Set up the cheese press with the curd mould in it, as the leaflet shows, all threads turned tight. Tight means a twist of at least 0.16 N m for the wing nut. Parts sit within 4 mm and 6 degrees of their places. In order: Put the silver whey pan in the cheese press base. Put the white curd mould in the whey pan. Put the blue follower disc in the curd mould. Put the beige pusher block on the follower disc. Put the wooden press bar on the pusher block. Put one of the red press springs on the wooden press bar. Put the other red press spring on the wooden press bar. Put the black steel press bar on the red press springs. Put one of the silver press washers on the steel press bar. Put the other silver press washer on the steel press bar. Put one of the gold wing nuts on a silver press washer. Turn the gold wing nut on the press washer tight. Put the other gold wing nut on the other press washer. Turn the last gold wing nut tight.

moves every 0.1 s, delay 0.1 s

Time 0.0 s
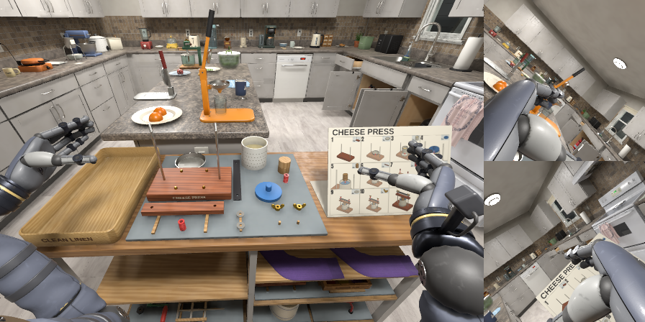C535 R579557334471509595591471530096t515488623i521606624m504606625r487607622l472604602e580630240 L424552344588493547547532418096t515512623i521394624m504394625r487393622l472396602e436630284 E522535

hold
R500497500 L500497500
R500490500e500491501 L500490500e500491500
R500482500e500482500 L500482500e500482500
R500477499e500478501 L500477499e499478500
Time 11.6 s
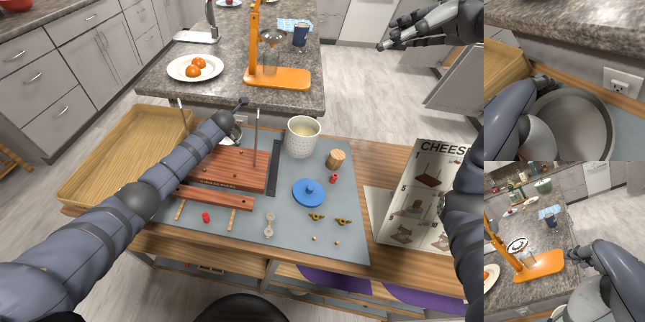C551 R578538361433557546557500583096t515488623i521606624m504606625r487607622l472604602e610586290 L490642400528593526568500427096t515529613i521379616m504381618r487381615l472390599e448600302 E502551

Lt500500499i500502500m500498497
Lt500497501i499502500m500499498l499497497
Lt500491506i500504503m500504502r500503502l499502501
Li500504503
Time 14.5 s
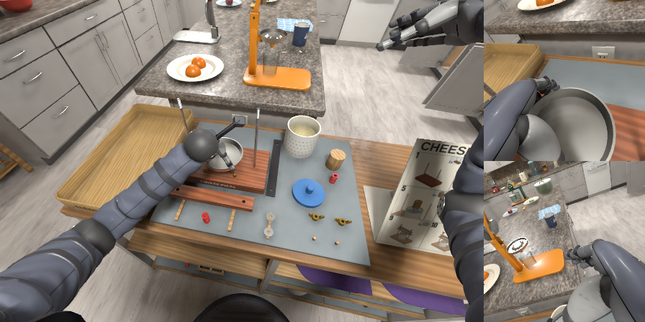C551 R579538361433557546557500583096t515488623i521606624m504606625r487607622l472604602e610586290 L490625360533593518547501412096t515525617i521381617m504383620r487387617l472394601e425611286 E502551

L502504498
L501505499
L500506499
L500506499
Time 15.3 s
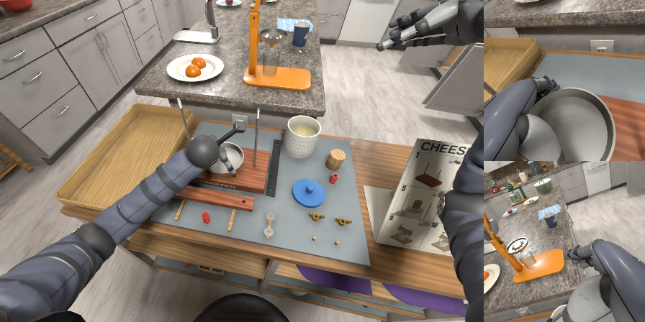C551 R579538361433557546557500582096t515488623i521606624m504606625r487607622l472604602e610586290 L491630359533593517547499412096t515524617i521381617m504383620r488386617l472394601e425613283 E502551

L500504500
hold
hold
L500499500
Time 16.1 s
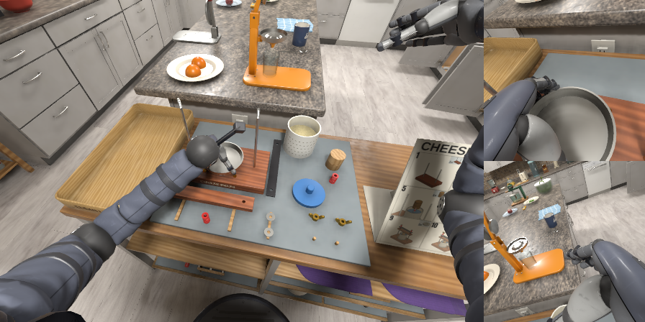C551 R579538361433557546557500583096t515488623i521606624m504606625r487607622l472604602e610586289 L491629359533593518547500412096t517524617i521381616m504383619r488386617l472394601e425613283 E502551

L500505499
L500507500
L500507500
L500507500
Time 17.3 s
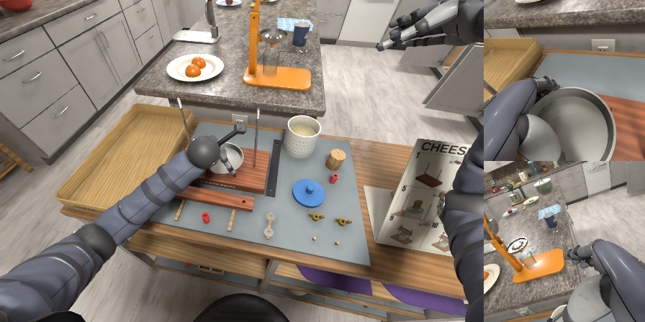C551 R579538361433557546557500583096t515488623i521606624m504606625r487607622l472604602e610586289 L491630359532593517547500412096t517524617i522381617m505383619r488386618l473395601e425613283 E502551

L500505500e498499500
L500507500
L500509500m500511503
hold
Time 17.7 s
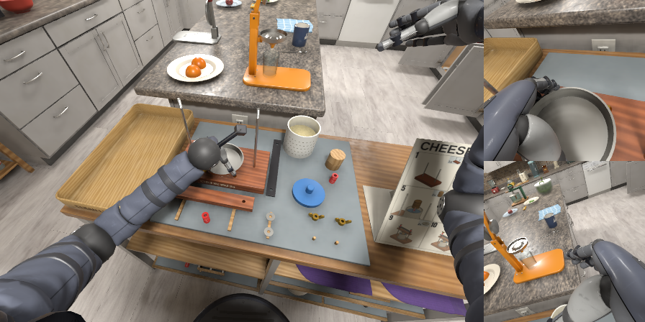C551 R579538361433557546557500582096t515488623i521606624m504606625r487607622l472604602e610586290 L491631360532593519548501412096t516524617i522381617m505383619r488387618l473395601e425613284 E502551

hold
hold
L500501500
L499496500
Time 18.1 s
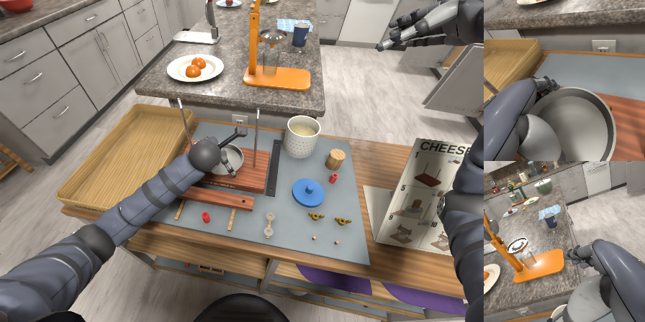C551 R579538361433557546557500582096t515488623i521606624m504606625r487607622l472604602e610586290 L491631360531593520548503412096t516524617i522381617m505383619r488387618l473394601e425614284 E502551

L500495501
hold
L500501500500500499500
L500506500
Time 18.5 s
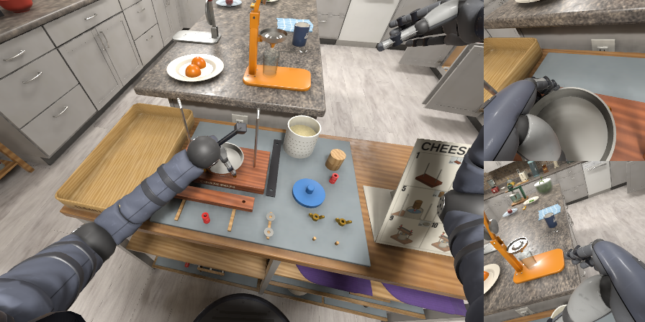C551 R579538361433557546557500583096t515488623i521606624m504606625r487607622l472604602e610586290 L491630359532593517547500412096t516524617i522381617m504383620r488387618l473394601e425613284 E502551

L499508500
L500510500
L500510500
hold
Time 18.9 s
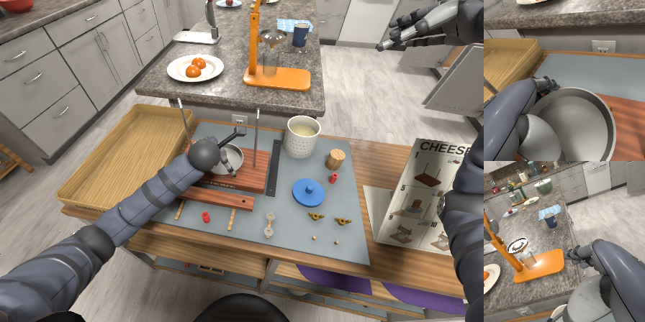C551 R579538361433557546557500582096t515488623i521606624m504606625r487607622l472604602e610586290 L490631360532593520548503412096t516524617i522381617m505383619r488387618l473394601e425614283 E502551

hold
Lt494491503i499514506m499513504
L501506499
L501501499
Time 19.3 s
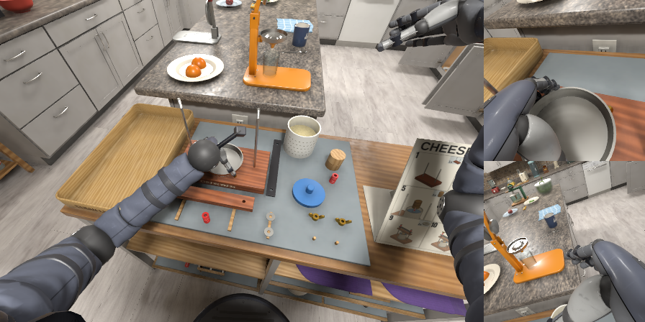C551 R579538361433557546557500582096t515488623i521606624m504606625r487607622l472604602e610586290 L490631360532593520548502412096t516524617i522381617m505382619r488387618l473394601e425614283 E502551

L500495500
L501495499500500500500
L503497497502500500500
L502501497
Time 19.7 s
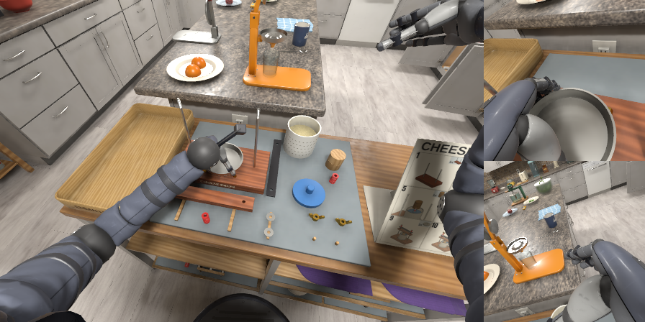C551 R579538361433557546557500583096t515488623i521606624m504606625r487607622l472604602e610586289 L491630359532593519548502412096t515525617i522382617m504384620r488387618l473395601e425613283 E502551

L500505499t496491503
L500508500
L500509500
Li498513505m500510503l501502501
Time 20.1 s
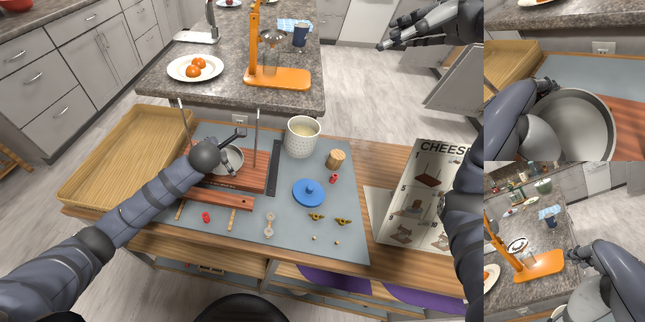C551 R579538361433557546557500583096t515488623i521606624m504606625r487607622l472604602e610586290 L491631360532592522548504412096t516525617i522382617m505384620r488387618l473395602e425614283 E502551

L500508500
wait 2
L500504500498500500500t500493503i499509504m499508502l501500500
L500501500t498498501i500503501m500503501r500501500l500500501e499498503
Lt498501499i500499499m500499499r500499499l500499500e498497503
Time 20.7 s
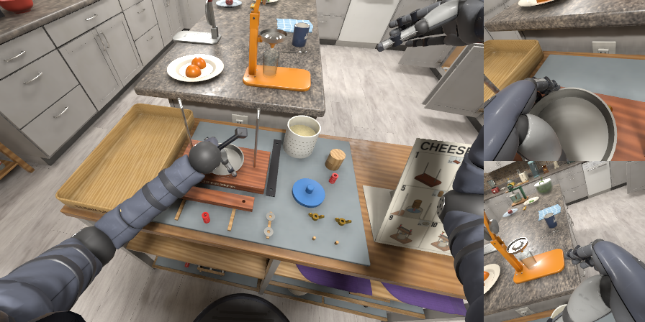C551 R579538361433557546557500582096t515488623i521606624m504606625r487607622l472604602e610586290 L491631359531593521548504412096t517525617i522381617m505383620r488387618l473395602e425614282 E502551

L500501500t499502498i500498498m500498498r500497498l500498499
Lt502503498i500497498m500497498r500496498l500497498
Lt500504497i500496497m500496497r500495497l500496497
Lt498509491i499490491m500490491r500486490l499487488
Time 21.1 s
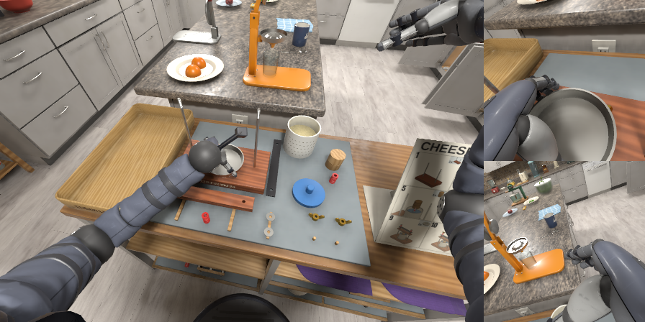C551 R579538361433557546557500583096t515488623i521606624m504606625r487607622l472604602e610586290 L491631359531593520548503412096t518528615i522379615m505380618r488384616l473393600e425614283 E502551

Lm500489490l498484485
Lt498504495m499492493r500490491l498488488
Lt499501498i500499498l498493493
hold
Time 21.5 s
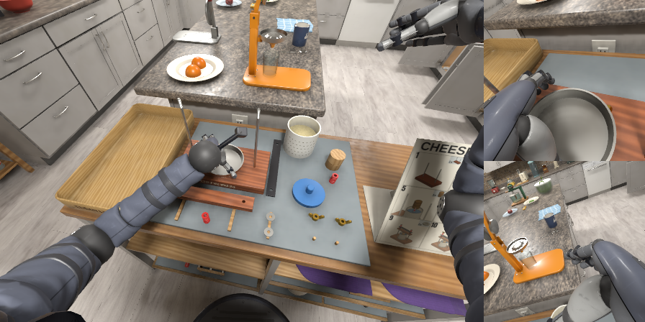C551 R579538361433557546557500582096t515488623i521606624m504606625r487607622l472604602e610586290 L491631359531593520548503412096t515536607i521370607m504369608r488371605l470377586e425614283 E502551

hold
L501491498t500499501i500501501m500501501r499500501
L502481497
L506471495501500498500
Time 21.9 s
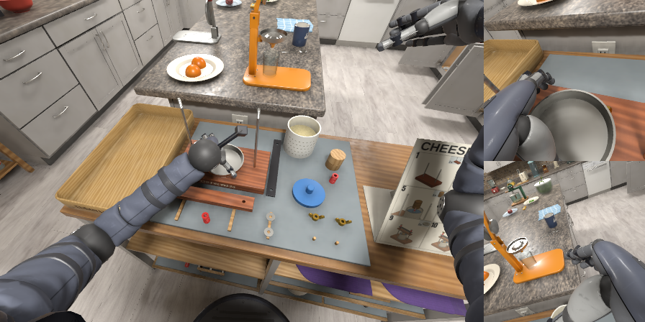C551 R579538361433557546557500583096t515488623i521606624m504606625r487607622l472604602e610586290 L491629359532593520548503412096t515536606i521371607m504370609r488370605l469375584e425613283 E502551

L511465493502500497500m500501500
L518461493502500496500
L523459494502500495500e520491519
L527459495502501495500e524488520
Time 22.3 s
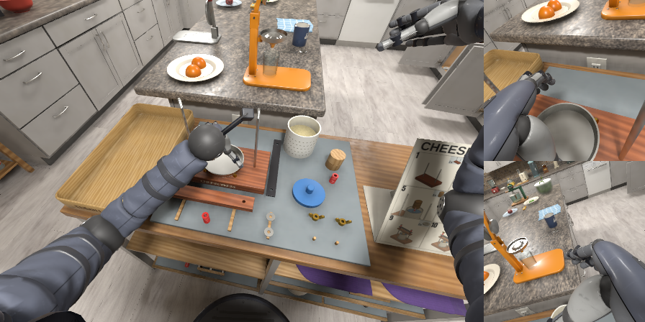C551 R579538361433557546557500582096t515488623i521606624m504606625r487607622l472604602e610586290 L497613356536590523548503413096t515536607i521371608m504371609r487370605l469375584e430611288 E502551

L529460496502501495500e523482524
L531462498502500495500e516472530
L533464500502500495500e512463532
L535466503502501495500e512459531
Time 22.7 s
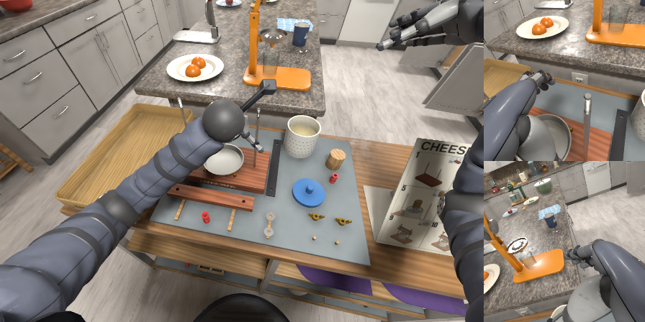C551 R578538361433557546557500582096t515488623i521606624m504606625r487607622l472604602e610586290 L511595355543587526548502412096t515536607i521371608m504371609r487370605l469375584e438603299 E502551

L536469506502501495500e514457528
L538473511502501495500e516458524
L540479516502500495500e521463518
L539490522502500495500e526478510
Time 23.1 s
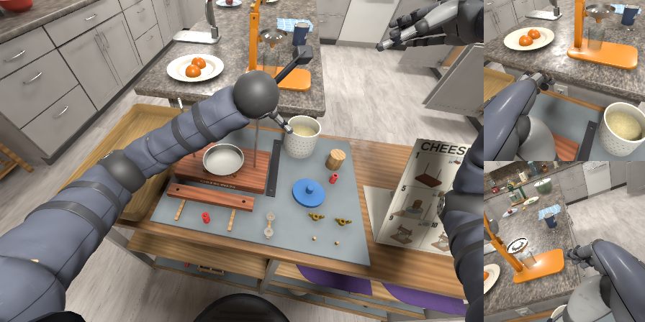C551 R579538361433557546557500582096t515488623i521606624m504606625r487607622l472604602e610586290 L527582359549582528548502412096t515536607i521371608m504371609r487370605l469375584e445585311 E502551

L537500528502501495500
L531513532502501495500
L525525532503500495500
L518535529503500495500
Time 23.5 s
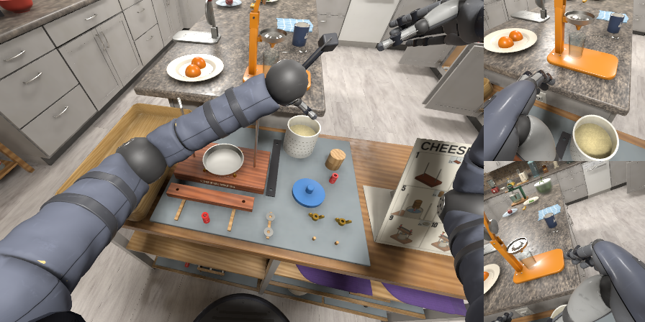C551 R578538361433557546557500582096t515488623i521606624m504606625r487607622l472604602e609586290 L543584371555578530547500412096t515536607i521371608m504371609r487370605l469375584e456579313 E502551

L514540524503500495500e505510495
L512542516502500495500e500506497
L510539508502500495500e499507497
L508532499502500497500e499506498
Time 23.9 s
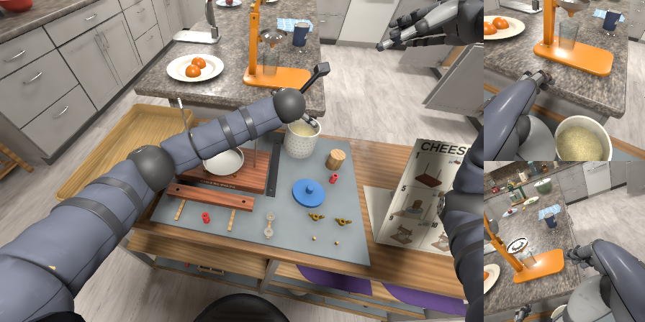C551 R579538361433557546557500582096t515488623i521606624m504606625r487607622l472604602e610586290 L550601380560573532547500412096t515536607i521371608m504371609r487370605l469375584e460582312 E502551

L506522494501500498500e499506497
L503511495
hold
L500500499
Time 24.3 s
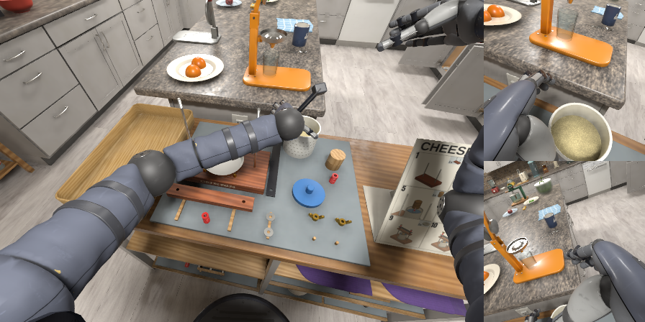C551 R579538361433557546557500583096t515488623i521606624m504606625r487607622l472604602e610586290 L552609379562571533547500412096t515536607i521371608m504371609r487370605l469375584e460585311 E502551

hold
L501501500
L505505503e504495502
L509511505e508490503
L513515507e513489502
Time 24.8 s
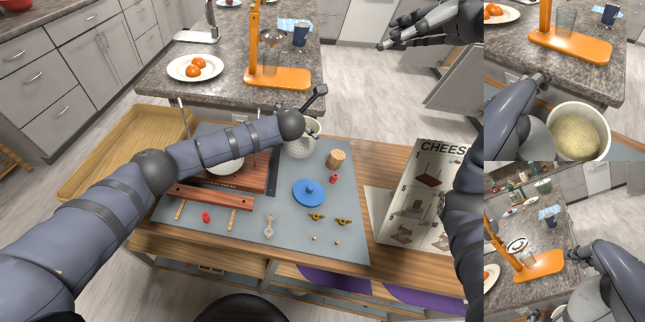C551 R579538361433557546557500582096t515488623i521606624m504606625r487607622l472604602e610586290 L554610380562571533547500412096t515536607i521371608m504371609r487370605l469375584e461584311 E502551

L515517508e516490500
L514516508e518490500
L512513507e517491499
L509510506e514496497
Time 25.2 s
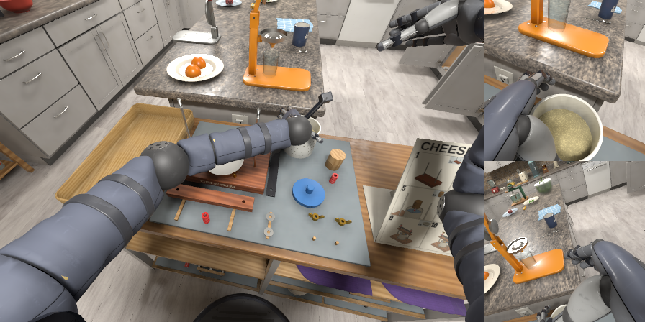C551 R578538361433557546557500582096t515488623i521606624m504606625r487607622l472604602e609586290 L560617383562571533547500412096t515536607i521371608m504371609r487370605l469375584e468579311 E502551

L506507504e509500496
L503504501e505500498
hold
hold
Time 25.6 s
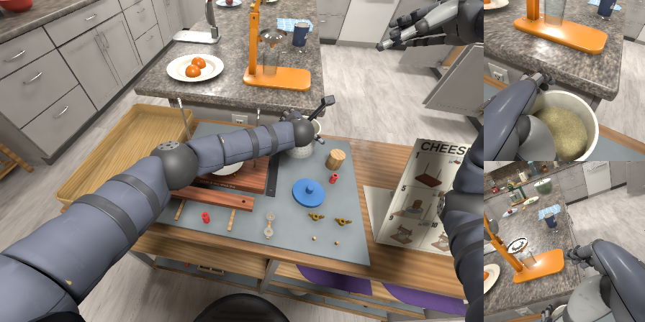C551 R578538361433557546557500582096t515488623i521606624m504606625r487607622l472604602e609586290 L562620385562571533547500412096t515536607i521371608m504371609r487370605l469375584e472578310 E502551

L500499500
Lt493497503m500505506r498505506
Lt487486510m500505507r499505506
Lt489477513m500510506r499515508
Lt489479510m500513506r501516507
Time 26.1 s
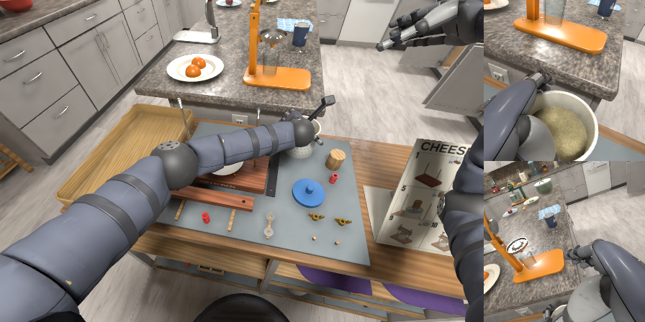C551 R579538361433557546557500582096t515488623i521606624m504606625r487607622l472604602e610586290 L562620385562571533547500412096t506528614i521371608m504375615r486374610l469375584e473578310 E502551

Lt496473508m500514505r501516506
Lt499461507m500512505r501516505
Lt498455504m499514504r501516505
Lt497457504m499516504r501517505
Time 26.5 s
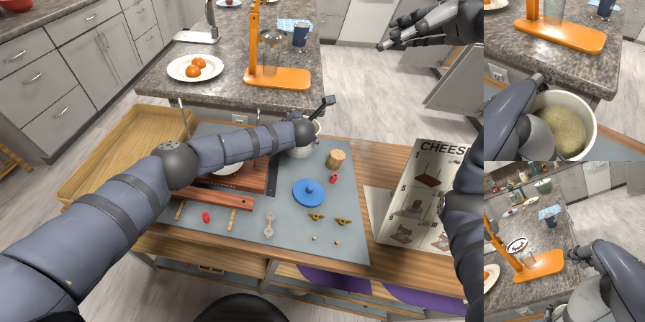C551 R579538361433557546557500582096t515488623i521606624m504606625r487607622l472604602e610586290 L562620385562571533547500412096t502510621i521371608m504381618r486383614l469375584e473578311 E502551

Lt495465502m500519504r502521505
Lt495470502m500520504
Lt495471502
hold
hold
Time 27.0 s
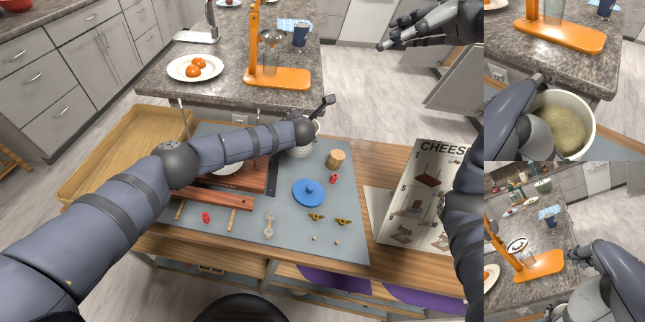C551 R579538361433557546557500583096t515488623i521606624m504606625r487607622l472604602e610586290 L563619385562571533547500412096t501504622i521371608m503380618r485382614l469375584e473578311 E502551

L498493500
L498483501
L497468502
L493455502e488475511
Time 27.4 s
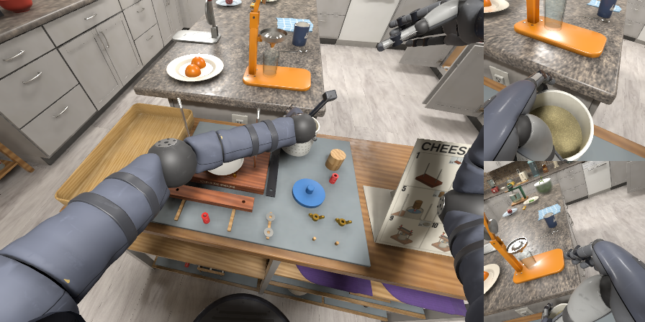C551 R578539361432557546557500583096t515488623i521606624m504606625r487607622l472604602e609586289 L562615385562571533547499412096t497504621i521371608m502380618r484381614l469375584e472577310 E502551

L485451503e481466514
L476453506e474471512
L467461508e467480509
L460468507e461485507
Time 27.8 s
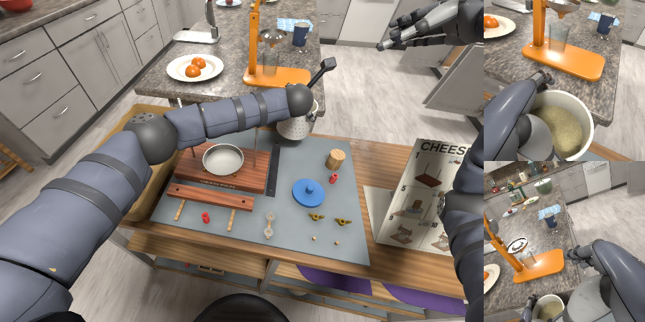C551 R578538361432557546556500583096t515488623i521606624m504606625r487607622l472604602e609586290 L554596387563571533547500412096t497504621i521371608m503380618r484381614l469375584e464566316 E502551

L455475505e458488505
L452482501e454494501
L450489495e452502497
L450494490e451506493
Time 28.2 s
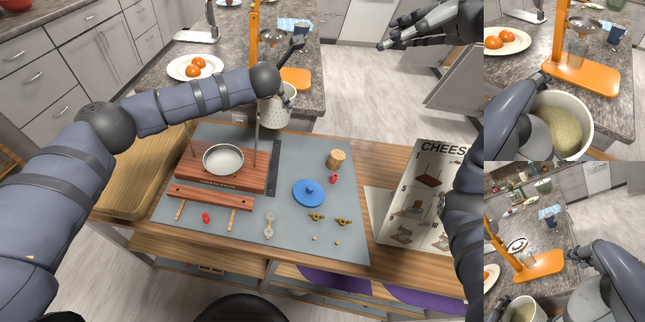C551 R579538361432557546556500583096t515488623i521606624m504606625r487607622l472604602e609586289 L534587389562571533547500412096t496504621i521371608m503380618r484381614l469375584e446561318 E502551

L452499485e452505490
L454502481e453504487
L457505474e453506483
L460507470e456505481
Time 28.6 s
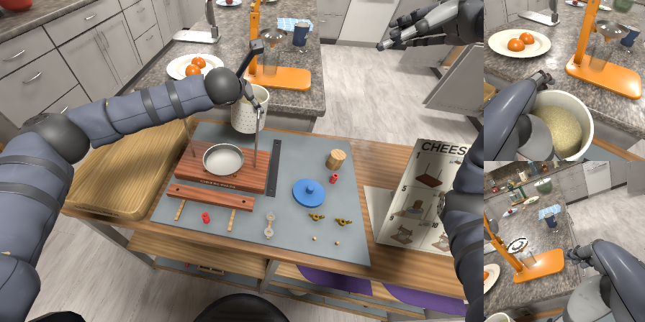C551 R579538361432557546556500583096t515488623i521606624m504606625r487607622l472604602e610586289 L514588382563571533547500412096t496504621i521371608m503380618r484381614l469375584e424564313 E502551

L464510466e459505479
L468512463e464506478
L475514463e470506479
L481515466e476507481
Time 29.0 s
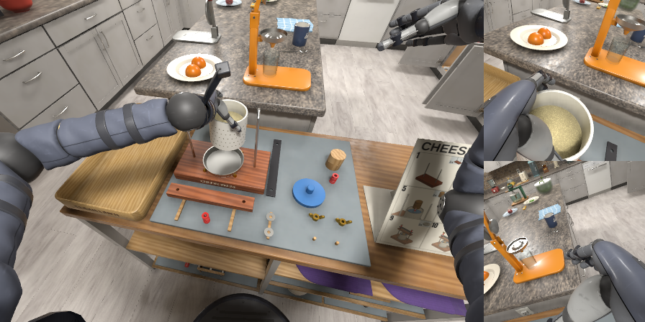C551 R579538361432557546556500583096t515488623i521606624m504606625r487607622l472604602e610586289 L498593367563571533547500412096t496504621i521371608m502380618r484381614l469375584e406567304 E502551

L489515475e486507487
L495513486e492507492
L498508494e497505496
Le499500499
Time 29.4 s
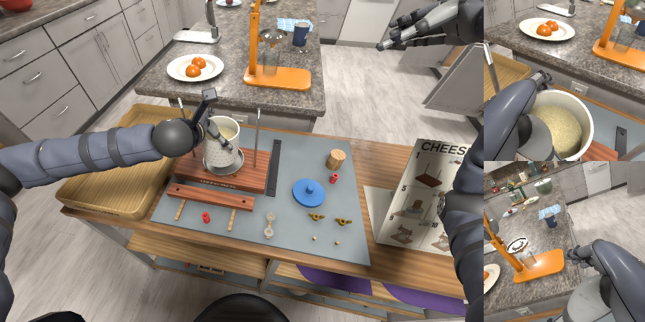C551 R579538361433557546556500583096t515488623i521606624m504606625r487607622l472604602e610586289 L494600358563571533547500412096t496504621i521371608m502380618r484381614l469375584e399570298 E502551

L500498499
hold
hold
hold
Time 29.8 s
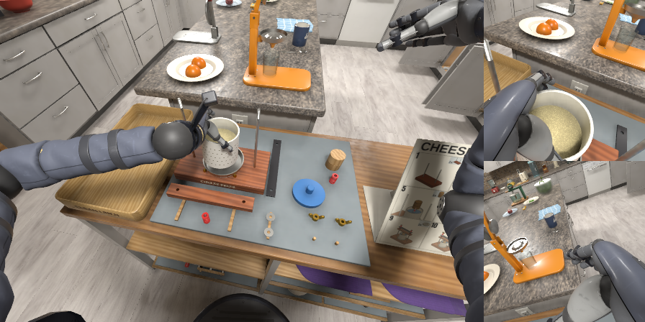C551 R579538361433557546557500582096t515488623i521606624m504606625r487607622l472604602e610586289 L494600358563571533547499412096t496504621i521371608m503380618r484381614l469375584e398571297 E502551

L500500498500500497500
L500502497500500494500
L500504497500500495500
L499504499
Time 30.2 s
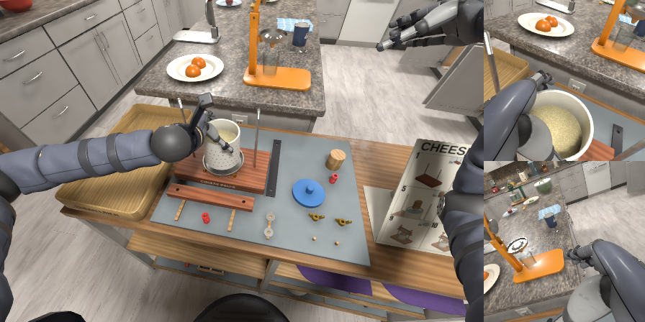C551 R579539361433557546557500583096t515488623i521606624m504606625r487607622l472604602e610586289 L494602358567567533547496412096t496504621i521371608m503380618r484381614l469375584e397572296 E502551

L500504499
L500505499
L500506499
L499506499
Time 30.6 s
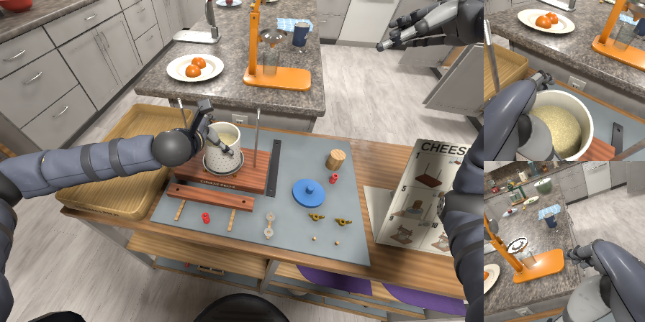C551 R579539361433557546557500582096t515488623i521606624m504606625r487607622l472604602e610586289 L494605358567566533547496412096t496504621i521371608m502380618r484381614l469375584e397574295 E502551

L500505499
L500504499
hold
hold
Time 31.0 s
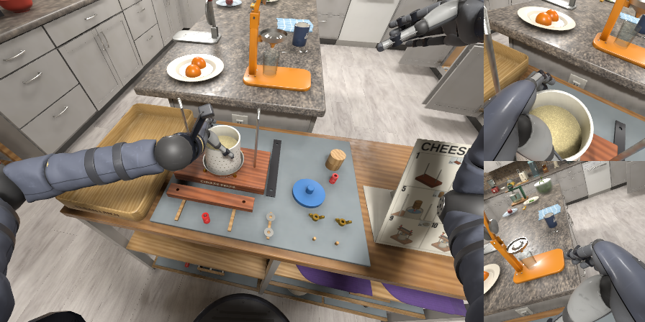C551 R579538361433557546557500582096t515488623i521606624m504606625r487607622l472604602e610586289 L495608358567566533547496412096t496504621i521371608m503380618r484381614l469375584e398576294 E502551

hold
hold
hold
L499497499
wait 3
L500499499t500485503m500510503r502509503
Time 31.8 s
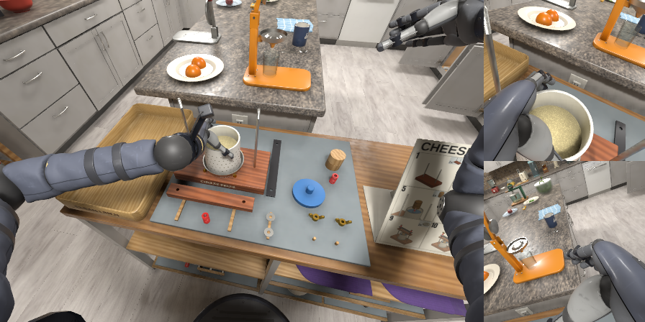C551 R579538361433557546557500583096t515488623i521606624m504606625r487607622l472604602e610586289 L494607358567566533547496412096t496504621i521371608m503380618r484381614l469375584e397576294 E502551

Lt499500500m500500501r500500501
Lt500502500m500499499r500499499
Lt500503499m500498498r500498498
Lt500503498m500497496r500497497
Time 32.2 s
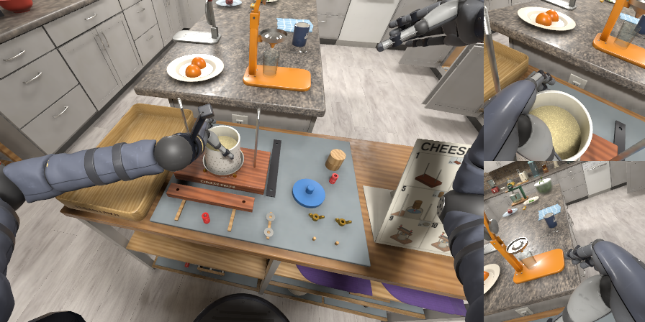C551 R579538361433557546557500583096t515488623i521606624m504606625r487607622l472604602e610586289 L494607358567566533547496412096t495506621i521371608m502378618r484379613l469375584e397576294 E502551

Lt503512494m501494493r501491492
Lt512522490i500499499m501492491r502491493
L500501499t515523490m501494494
Lt513517491m501497497r502498498
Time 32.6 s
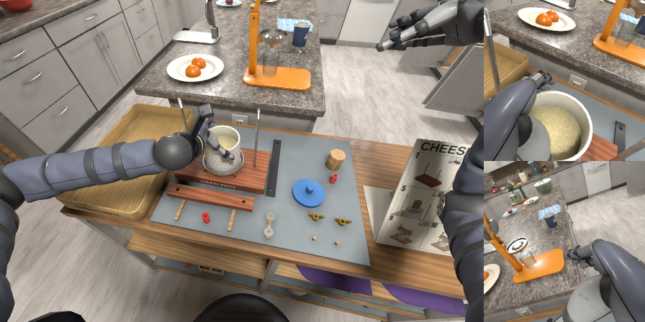C551 R579538361433557546557500582096t515488623i521606624m504606625r487607622l472604602e610586289 L494607358567566533547496412096t499517616i521371607m503372611r485372606l469375584e397576295 E502551

Lt510510494
Lt506504497r501500500
hold
Lt502501499
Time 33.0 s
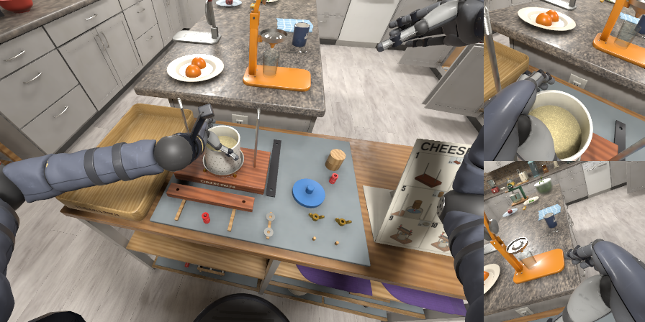C551 R579538361433557546557500583096t515488623i521606624m504606625r487607622l472604602e610586290 L494607357567567533547496412096t513535607i521370607m504369608r487370604l469375584e397576295 E502551

Lt501501499
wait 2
L500492500e498493502
L500483500e499489504
L500479500e498490503
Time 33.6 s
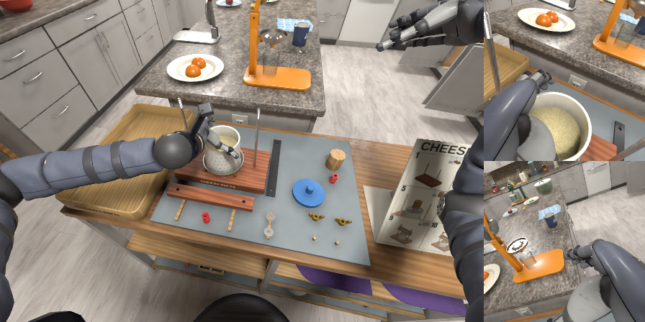C551 R579538361433557546557500582096t515488623i521606624m504606625r487607622l472604602e610586289 L494605358567566533547496412096t515536606i521370607m504369608r487369605l469375584e397575295 E502551

L500481500e499490503
L500488500
hold
hold
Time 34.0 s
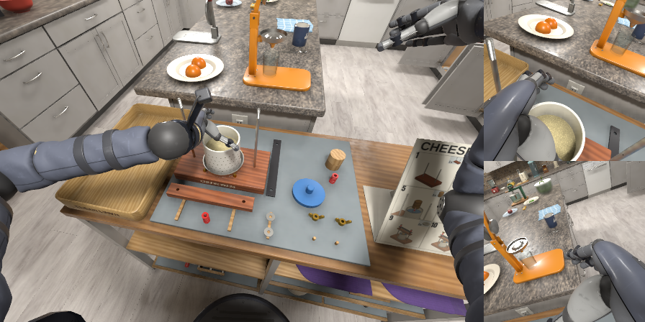C551 R579538361433557546557500582096t515488623i521606624m504606625r487607622l472604602e610586290 L494598358567567533547496412096t515536606i521370607m504369608r487369605l469375584e397571296 E502551

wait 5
Li500501501
Lt500495505i501506507m501504504r500509505l500501501
L500500500t502488511i502514513m501511510r500544510l500516514
Lt498480515i502521515m502519514r501580488l505558519
Lt501482512i502515510m502520513r502576465l509581491
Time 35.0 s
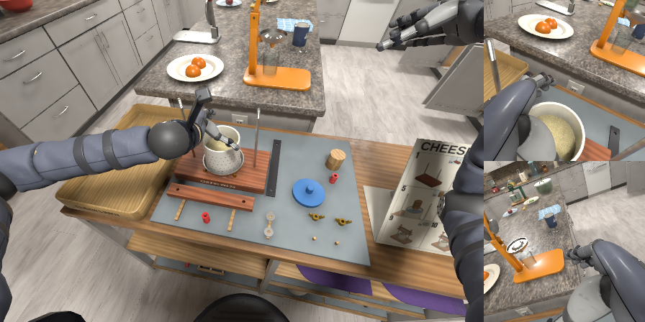C551 R579538361433557546557500583096t515488623i521606624m504606625r487607622l472604602e610586290 L494598358567567533547496412096t515532611i522375613m505373612r487383611l469379588e397571296 E502551

Lt502487507i501512506r504545456l508565462
L500500500t500494502r502513473l505530459
Ll501504481
Lr500500494l501500494
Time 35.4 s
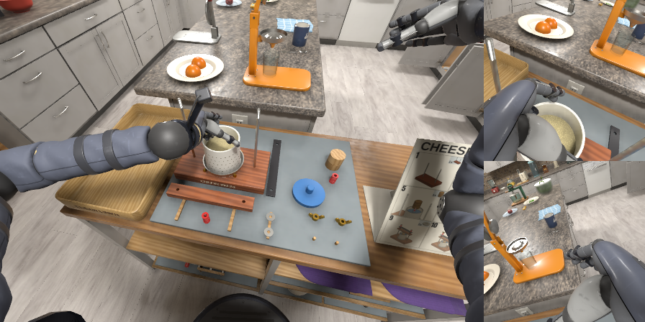C551 R579538361433557546557500583096t515488623i521606624m504606625r487607622l472604602e610586290 L494598358567567533547496412096t517513623i524393624m506393625r490460572l478461567e397571296 E502551

L505499496500501501500t500489502i500508501m500509500l501500497
L513497490500502502500t500484502i500512501m500513500
L521496481499503504500i500513500m500513500
L527496472498504505500i500511500m500513501
